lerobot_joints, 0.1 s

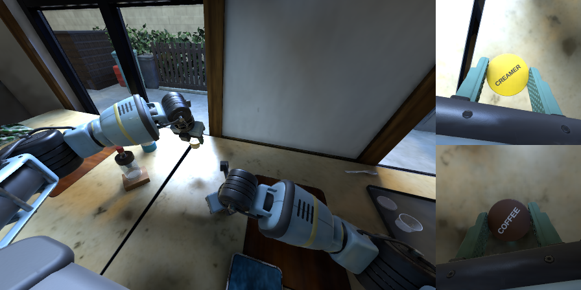R joints 91 7 -75 101 -135 87 43, 473 95 31, 30 28 -91, 67 -74 -1, 50. L joints 110 44 -74 93 -119 80 49, 657 261 128, 46 2 -89, 3 -100 -1, 50. Torso joints 336. Base. Head 17 39. Camera 219 25 498, 74 23 -63, 29 -96 0
{"right_j1.pos": 91.1, "right_j2.pos": 6.7, "right_j3.pos": -75.0, "right_j4.pos": 101.5, "right_j5.pos": -135.4, "right_j6.pos": 87.0, "right_j7.pos": 43.1, "right_grip.pos": 46, "left_j1.pos": 110.0, "left_j2.pos": 43.6, "left_j3.pos": -73.7, "left_j4.pos": 92.7, "left_j5.pos": -119.1, "left_j6.pos": 80.4, "left_j7.pos": 48.8, "left_grip.pos": 45, "t1.pos": 336.0, "forward.pos": 0.0, "left.pos": 0.0, "turn_left.pos": 0.0, "pan.pos": 17.1, "tilt.pos": 39.1}

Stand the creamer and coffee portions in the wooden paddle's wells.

{"right_j1.pos": 91.5, "right_j2.pos": 6.6, "right_j3.pos": -74.6, "right_j4.pos": 101.7, "right_j5.pos": -135.0, "right_j6.pos": 87.5, "right_j7.pos": 43.2, "right_grip.pos": 41, "left_j1.pos": 110.0, "left_j2.pos": 43.6, "left_j3.pos": -73.7, "left_j4.pos": 92.7, "left_j5.pos": -119.1, "left_j6.pos": 80.4, "left_j7.pos": 48.8, "left_grip.pos": 41, "t1.pos": 336.0, "forward.pos": 0.0, "left.pos": 0.0, "turn_left.pos": 0.0, "pan.pos": 16.9, "tilt.pos": 39.1}
